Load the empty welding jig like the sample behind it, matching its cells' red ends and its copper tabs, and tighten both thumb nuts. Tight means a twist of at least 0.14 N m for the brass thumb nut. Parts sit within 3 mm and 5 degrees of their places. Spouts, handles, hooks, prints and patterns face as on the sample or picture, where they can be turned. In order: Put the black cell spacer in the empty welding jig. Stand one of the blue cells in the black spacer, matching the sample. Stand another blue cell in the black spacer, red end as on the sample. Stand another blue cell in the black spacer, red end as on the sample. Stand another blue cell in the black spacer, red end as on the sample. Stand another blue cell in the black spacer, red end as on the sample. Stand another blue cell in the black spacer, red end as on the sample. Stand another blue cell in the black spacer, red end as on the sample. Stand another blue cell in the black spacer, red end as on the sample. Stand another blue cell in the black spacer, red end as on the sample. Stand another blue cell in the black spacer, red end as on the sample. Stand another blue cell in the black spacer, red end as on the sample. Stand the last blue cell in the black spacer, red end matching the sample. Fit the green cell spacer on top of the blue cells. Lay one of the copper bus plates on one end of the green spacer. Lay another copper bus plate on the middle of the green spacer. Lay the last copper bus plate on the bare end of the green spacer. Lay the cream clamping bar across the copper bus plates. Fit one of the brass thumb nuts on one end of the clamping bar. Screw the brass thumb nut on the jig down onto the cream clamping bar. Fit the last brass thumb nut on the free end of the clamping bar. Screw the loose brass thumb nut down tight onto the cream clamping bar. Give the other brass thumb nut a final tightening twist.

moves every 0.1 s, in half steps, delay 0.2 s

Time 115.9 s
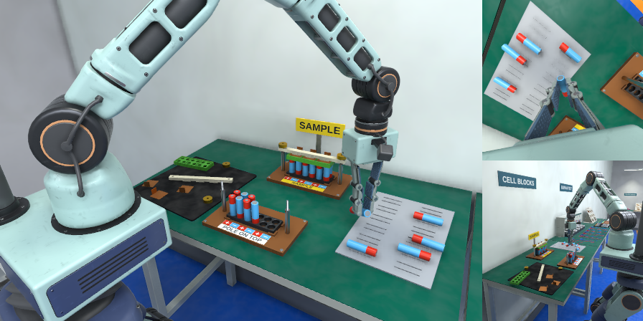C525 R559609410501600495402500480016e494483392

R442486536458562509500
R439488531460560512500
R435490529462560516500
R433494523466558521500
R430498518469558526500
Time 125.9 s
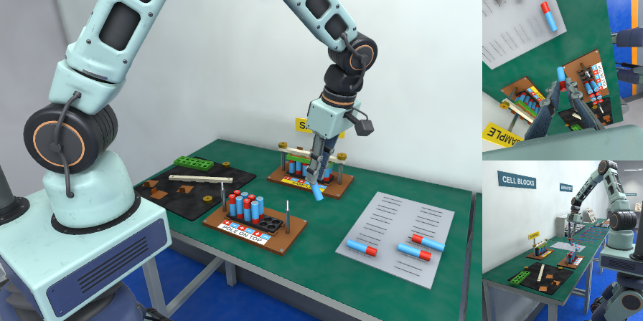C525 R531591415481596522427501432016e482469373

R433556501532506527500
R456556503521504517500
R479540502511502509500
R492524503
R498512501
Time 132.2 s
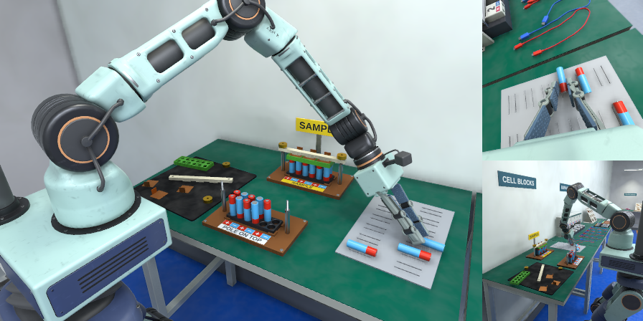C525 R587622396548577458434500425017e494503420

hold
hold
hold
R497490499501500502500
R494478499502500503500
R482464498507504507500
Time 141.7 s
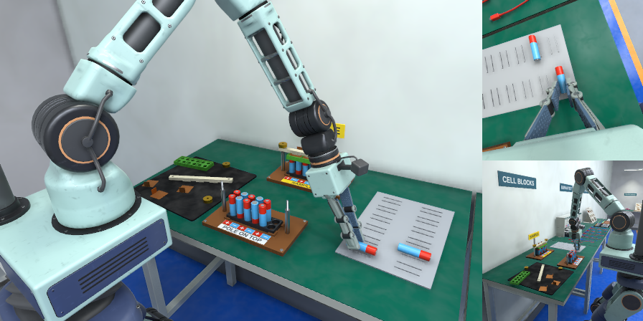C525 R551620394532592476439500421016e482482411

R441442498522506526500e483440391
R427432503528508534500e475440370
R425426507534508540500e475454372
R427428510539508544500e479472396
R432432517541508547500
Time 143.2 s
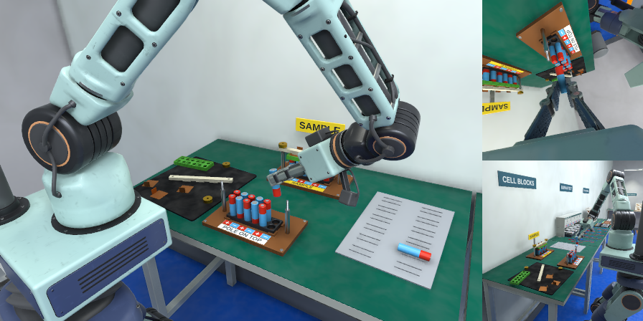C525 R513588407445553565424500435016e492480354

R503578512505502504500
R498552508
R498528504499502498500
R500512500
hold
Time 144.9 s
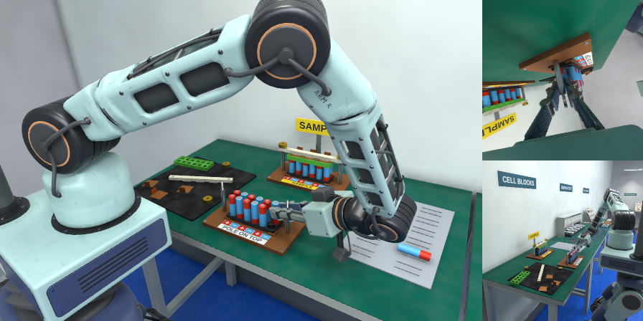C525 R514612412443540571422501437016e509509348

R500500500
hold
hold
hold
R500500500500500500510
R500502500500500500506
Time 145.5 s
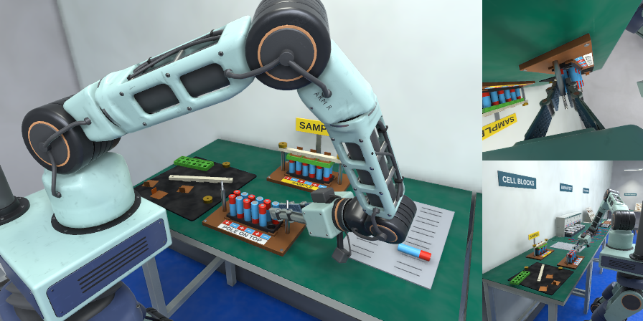C525 R514613412443540571422501437016e509510348

hold
hold
R500498500
R502488496
R504476492499500498500
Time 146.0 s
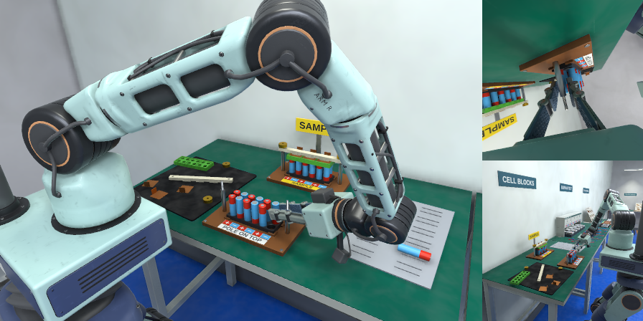C525 R514613412443540571422501437023e510510348

R507458488494498494500
R508440483486498490506
R511424473475496481500
R519420463466492470500
R531436460458490463500
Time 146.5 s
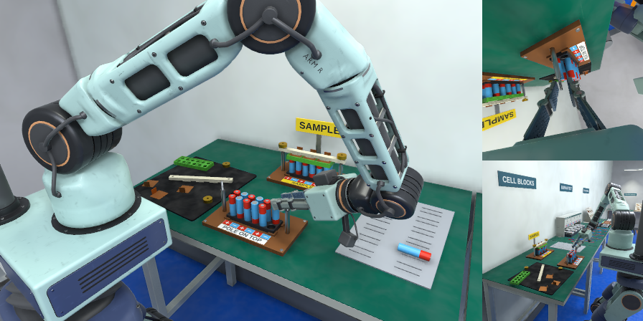C525 R515602409445549568423500437027e505499349

R542462462454490461500
R555484463453492459500
R564502467456492460500
R575516469456492460500
R583526473457492457500
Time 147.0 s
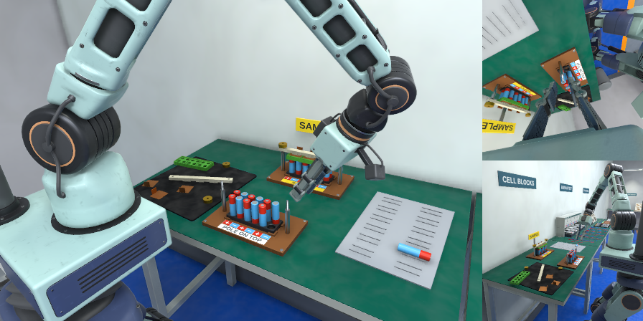C525 R526590398467587536428501431029e486472362

R589534479458492456500
R593540481459492457500
R597548483462492458500
R598550488465492458500
R600554491465492458500
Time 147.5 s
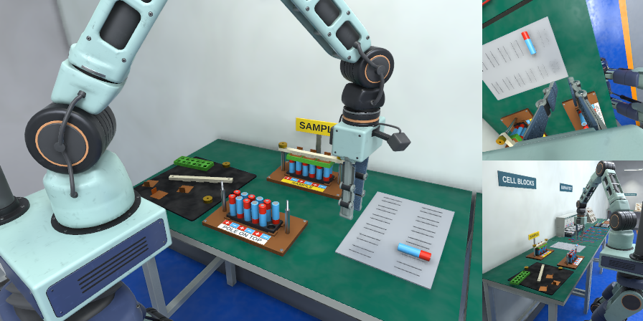C525 R550599392503600498434500425029e483470378

R593556495466494460500e521564628
R575554498472494466500e512570629
R553542500479494473500e502564607
R528530498486498483500
R512524499
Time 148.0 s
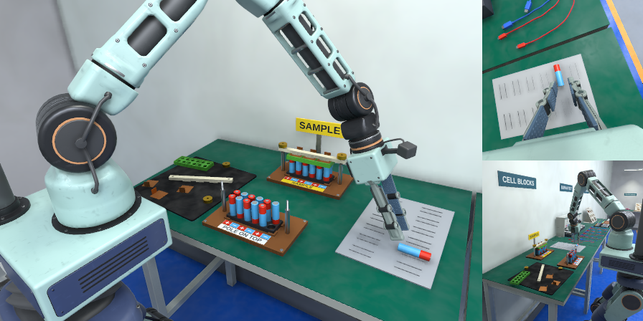C525 R574612390536589472439500421029e489483405

R503514498498500497500
hold
hold
hold
hold
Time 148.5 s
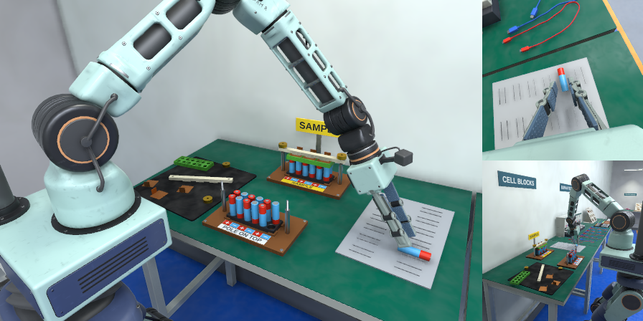C525 R576616390542585469439501421029e489491414

hold
R499510498
R497520499
R498522501
R500518500499498498500
R502512499
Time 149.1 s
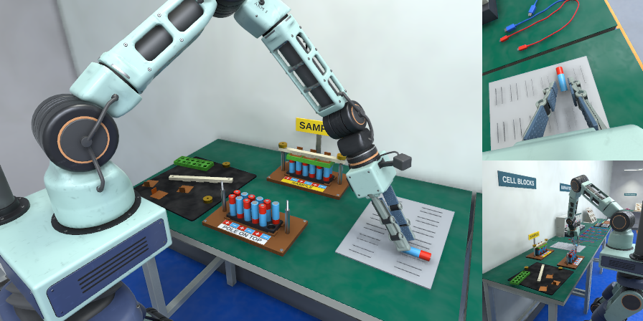C525 R576619390541585468439500421029e490492415

R500508500
hold
hold
R500500500500500500471
hold
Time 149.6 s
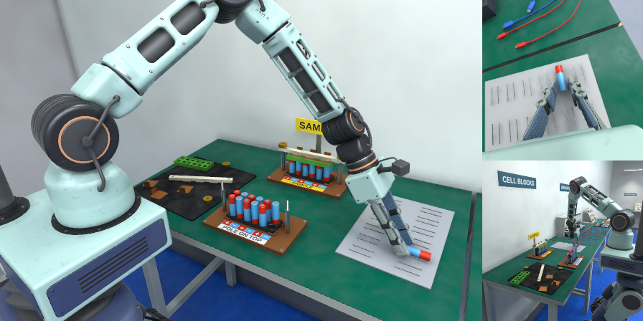C525 R576622390542585468440500420029e490495417

hold
hold
hold
hold
hold
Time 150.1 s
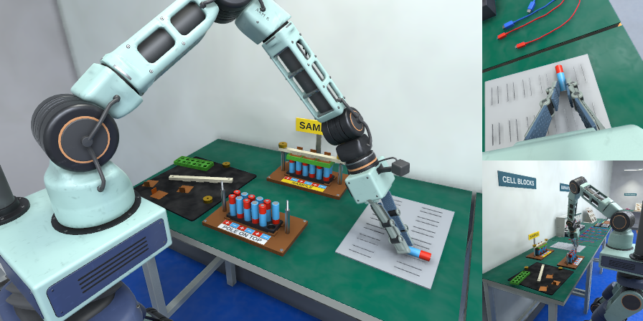C525 R576622390542585468440500420017e490495417

hold
R498488501501502502500
R494476499502502503500
R480466499507506510500
R461458500514510517500
R435450503522516526500
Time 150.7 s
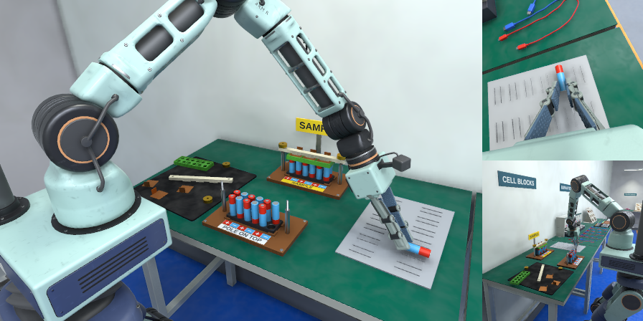C525 R574617390539587469438500422016e489489412

R411444504528520532500
R400446509534522533500
R394450511537524533500
R395454512538524535500
R399458515539524534500
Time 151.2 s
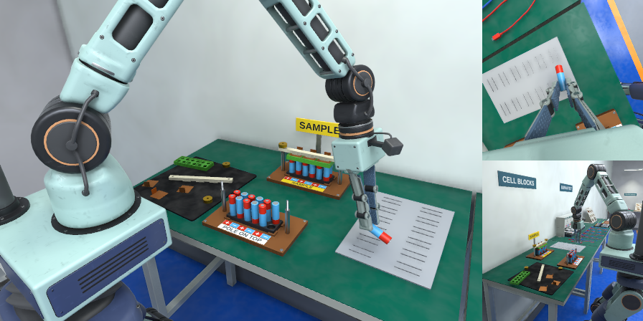C525 R551603391511599490424501435016e483471386

R403464517543524532500
R404468519546526529500
R409476522551526529500
R417484524552526528500e490498442
R427496525553528525500e506510441
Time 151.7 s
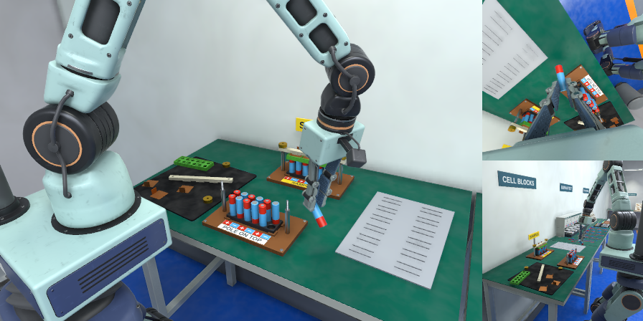C525 R527594395487596525412501453016e475465370

R434508527555528521500
R450530529557528517500
R464548529553526515500
R481556525540520509500
R491556518525514505500
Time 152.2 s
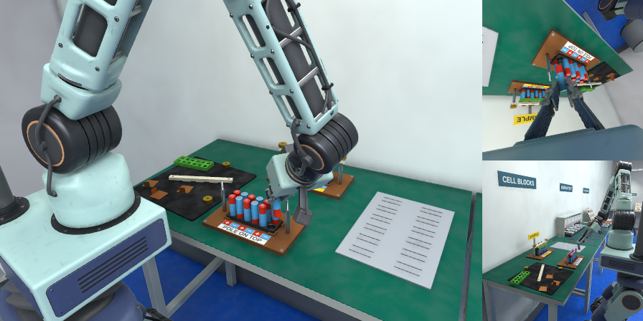C525 R510596403483568572403501477016e479469351

R496544512511508502500
R497526507506504501500
R498512501
R500504500
hold
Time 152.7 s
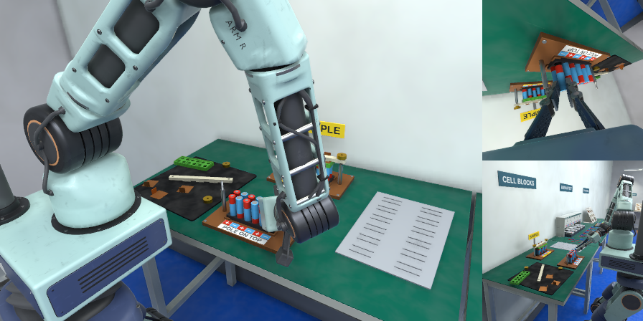C525 R508607406488553584401500486016e491487335

hold
hold
R500502500
R500504500
R500508500
R500510500
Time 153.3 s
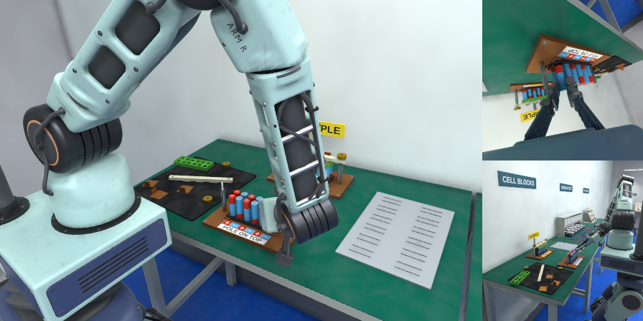C525 R508608406488553584401500486016e491487335

R502512499
R502512499
R500508500
hold
R500502500497500499500
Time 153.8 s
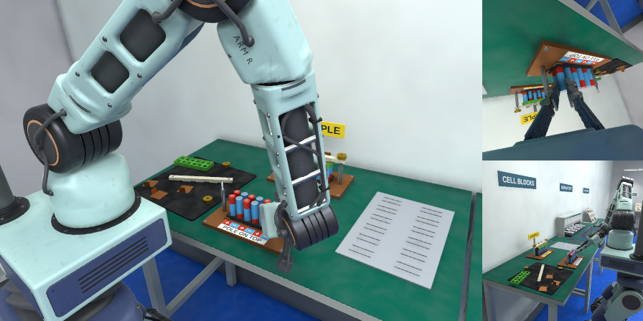C525 R508611406488553584401500486016e492490334

hold
hold
R499502498500500500510
R499502498500500500506
hold
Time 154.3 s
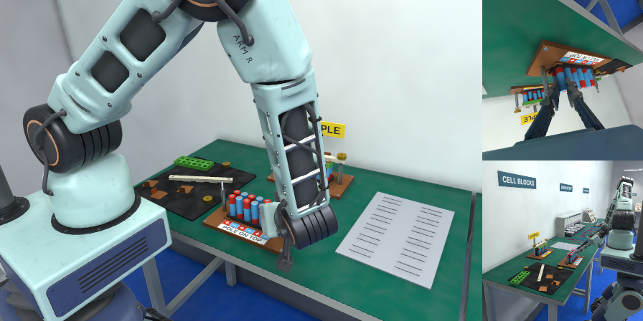C525 R508611406488553584401500486016e492490335

hold
R500494500
R502482499497500499500
R502466496494500499500
R502448496490500499500
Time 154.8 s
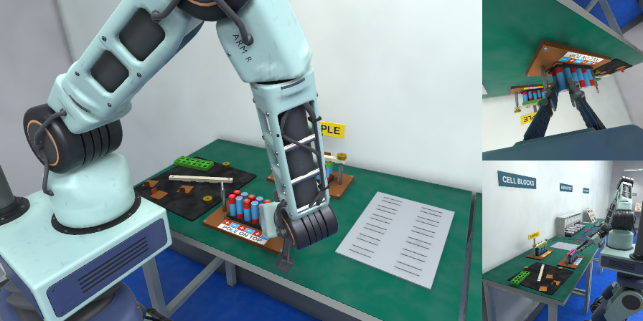C525 R508610406488554584401500486023e492490334

R502424506486504500500
R502400521482510498500
R498412523484510498500
R498458511e450464515
R501492502500500500500e486502468
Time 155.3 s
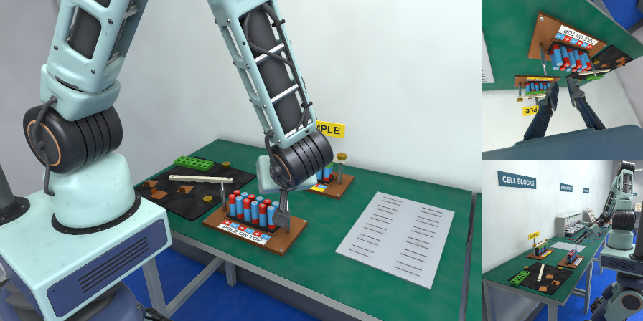C525 R509590408493564576400500491023e477470347

R503502498e496512455
Re497512456
Re495512457
R499494503498502501540e486504468
R496460527491512501500e446464531
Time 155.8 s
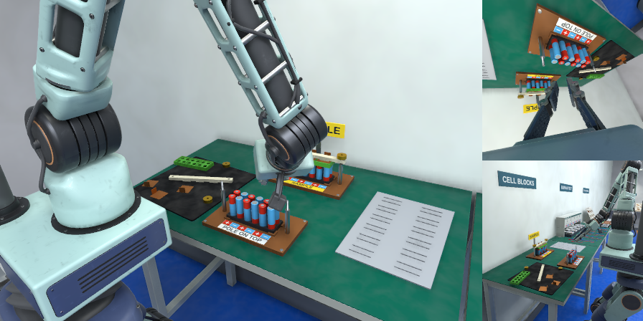C525 R509588409494566575400500492023e470466343

R492424553483522499500e399426597
R484424566482528498500e383430620
R481440565486530500500e386450617
R481452565487530502500
R477462570488530503500
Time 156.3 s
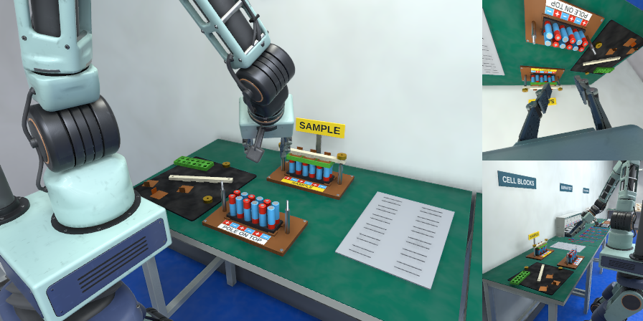C525 R506572422508575565401500512063e444453363

R473464578488534503500e363516655
R472470577489534505500e362538636
R471476575491534504500e365560626
R471482572492534506500e378572606
R467488580490538507500e386582586
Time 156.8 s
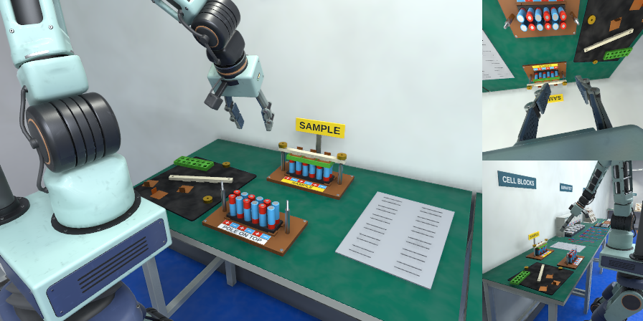C525 R499564439522583551408500539063e415456396

R460490594489544509500e391596575
R453496602489550512500e406604572
R448506602489554512500e433596562
R449514599490556514500e459588557
R446520596494556516500e481584558
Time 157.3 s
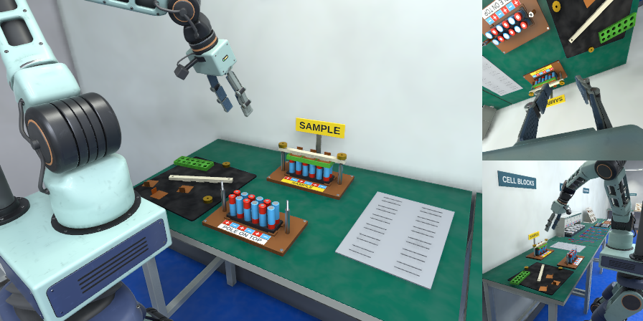C525 R488562464532590529432501573063e384481421

R444528596495556518500e498578559
R443534591496554519500e515566555
R443542587499556520500
R442550582500556522500
R439560577503556522500e541518535
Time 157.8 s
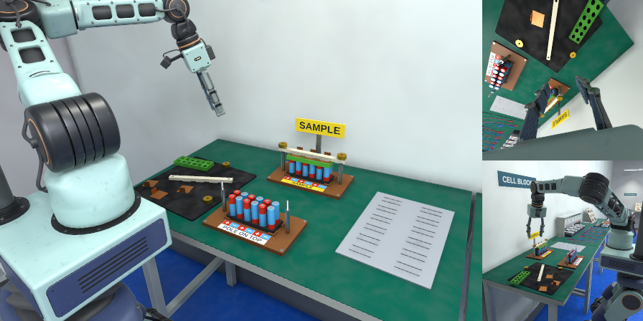C525 R473570490527596505478501597063e379504437

R439568570504554521500e538510528
R440578557507552522500e533506521
R445590547509548521500e523512516
R450600533509540518500e514510510
R460608515509530513500e509504506
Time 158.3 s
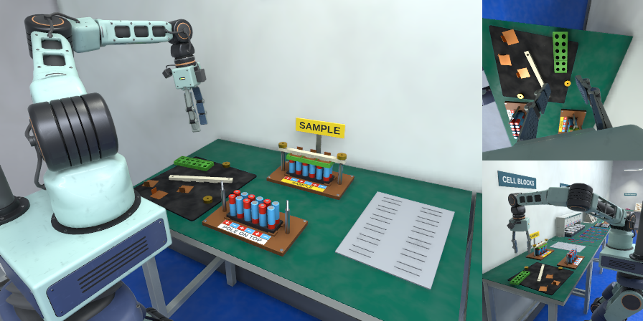C525 R456590508509600496528502596063e388512447

R472598505508520509500e505504504
R486578500505512504500e503512505
R494554499e501516504
R499532498e497514502
R501516497
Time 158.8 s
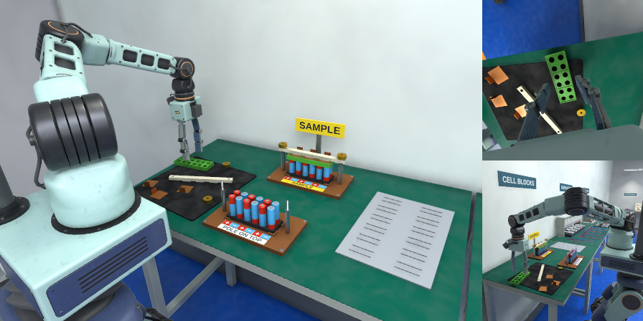C525 R448616510500600499548501588063e391517450

R500504500
hold
hold
hold
R500508500
R498514501501500502500e509496503
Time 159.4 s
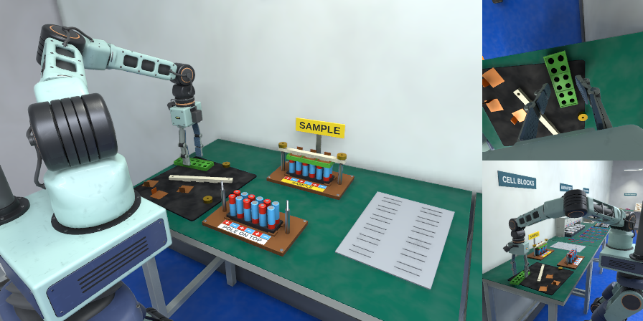C525 R448618510500600500548500588063e391518450

R498516501e515490504
R503512501e511490502
R502510499e507498503
R500506500
hold
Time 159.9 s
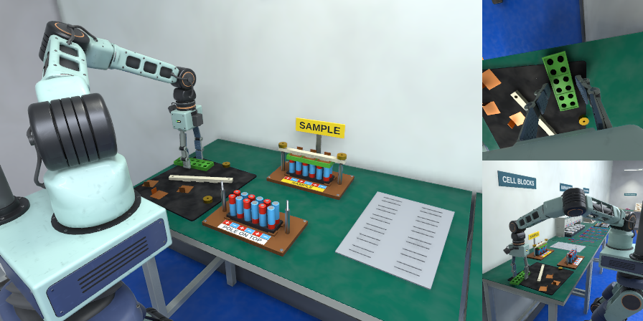C525 R448622510499600500548500588063e393517451

R500500500500500500473
hold
hold
hold
hold
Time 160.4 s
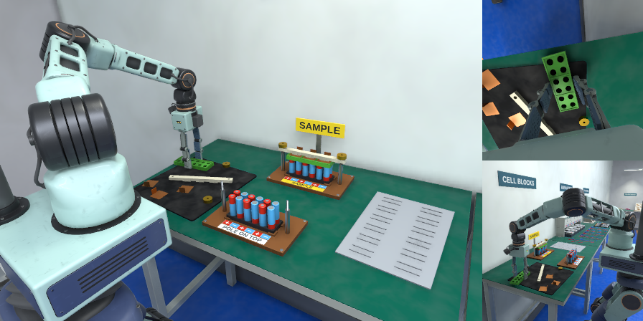C525 R448622510499600500548500588048e393517451

hold
hold
hold
R500490500
R501478497
R506462487
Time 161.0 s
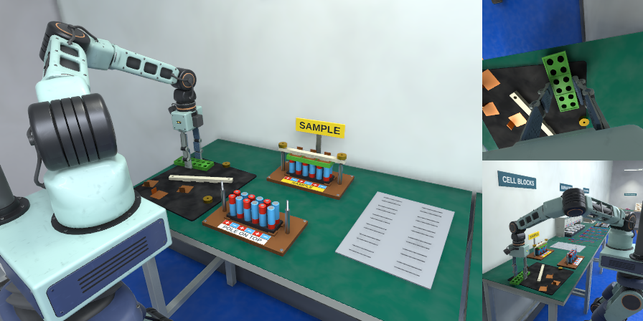C525 R448622510499600500548500588048e393517451

R515450473500502500500
R530444448
R543444423498502501500
R550448409498502501500
R554454404497504499500
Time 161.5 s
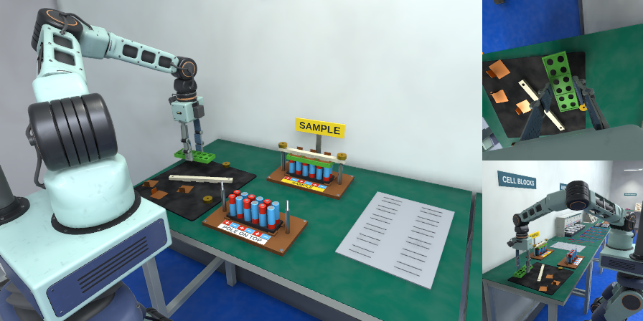C525 R451611504499600501549500587048e392509447

R555458403
R554462404497502499500
R556466400499504498500
R555470403
R555472403497502499500
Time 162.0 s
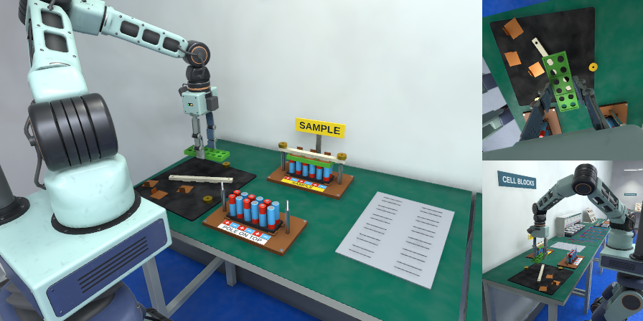C525 R466599478499600501551500586048e395494440

R554474401498504501500
R556478400
R557480399497504499500
R558488396
R556498400497502499500
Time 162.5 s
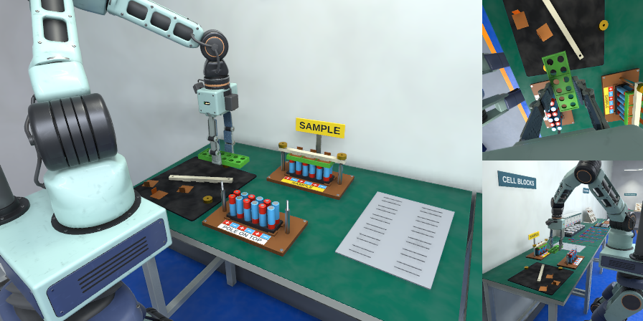C525 R480591451499600501554499584048e404483435

R555514403499504498500
R551532411499504498500
R532548440
R515554473
R506542491
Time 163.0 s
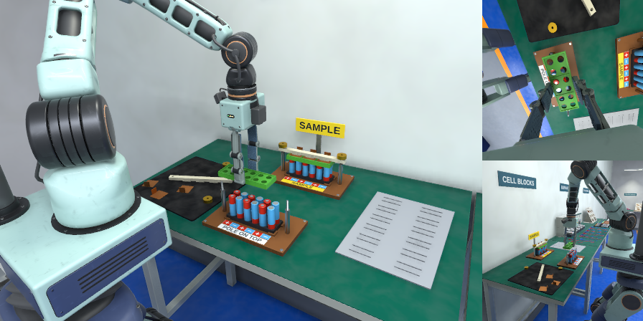C525 R495593424499600501556500583048e422477435

R502524499
R498510501
hold
R500500500
hold
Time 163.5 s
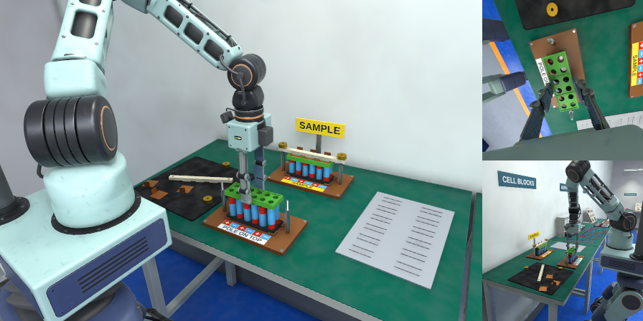C525 R497603421500600500556500583048e429480438

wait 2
R500502500
R500506500501502502500
R500508500
R501510502
R500510500
R500510500
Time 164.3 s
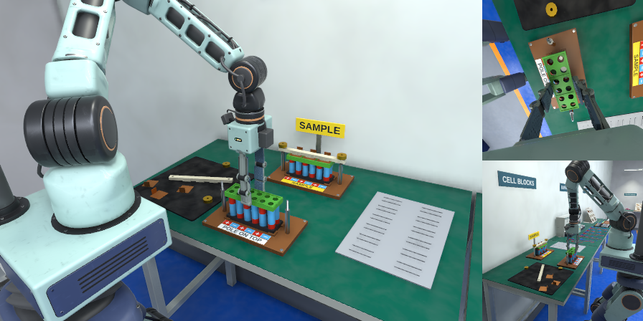C525 R497604420499600501557500582048e430481438

R500512500
R500514500
R500512500
hold
hold
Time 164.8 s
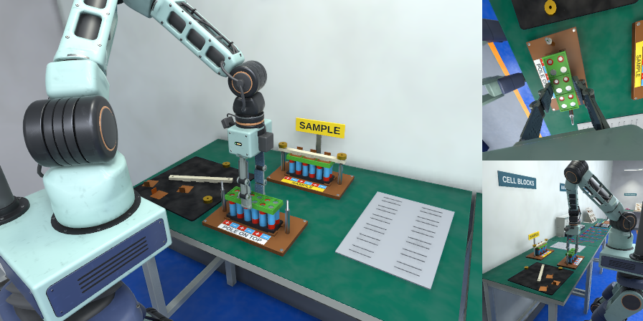C525 R498606421499600500557500582048e431482439

R500506500
R500502500501500502510
R500502500501500502509
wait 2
R500498500
R500488500
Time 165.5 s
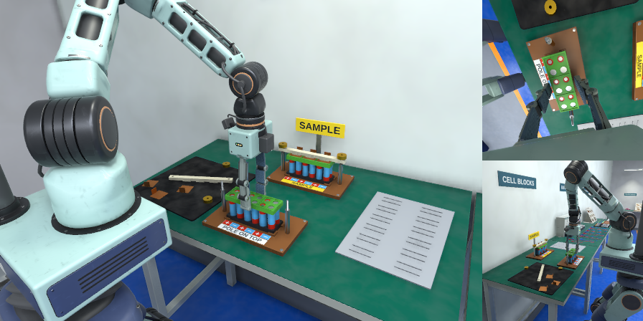C525 R498607421499600501557500582057e432482439

R498476501499500498500
R492458506
R480444513500498500460
R452448532500492500460
R420462553500490500460
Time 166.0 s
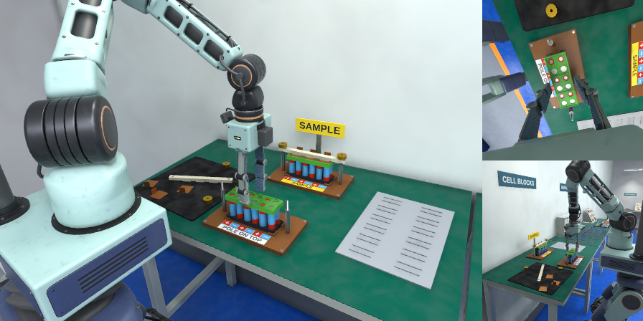C525 R497601421499600500557500582057e428480437

R400482567500488500500
R397500569500488500500e395508472
R399514568498490501500
R399522568498490501500
R399526568501488502500
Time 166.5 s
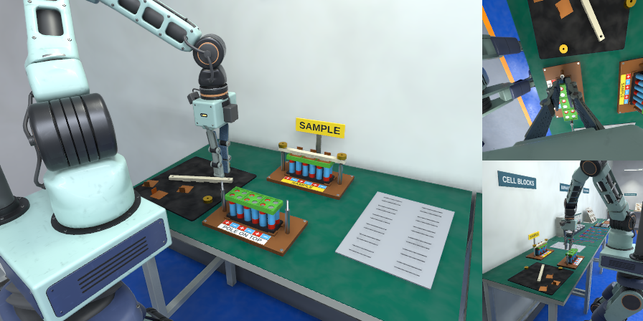C525 R476593435500600501549500587016e402477428

R400528567501488502500
R400532567501488502500
R400536567501488502500
R402536566501490502500
R402538566501490502500
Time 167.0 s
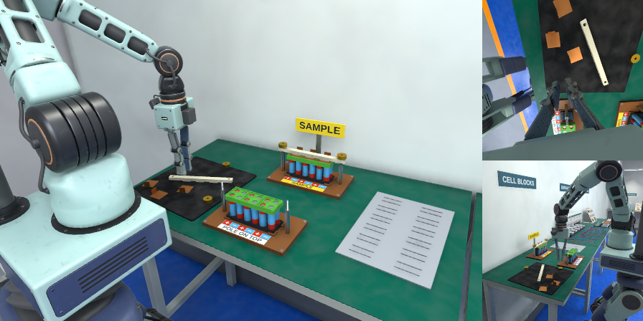C525 R448600453500600499540501592016e381483422

R404540565503490501500
R407544562503488501500
R425542550501490502500
R448536537501494502500
R475526519
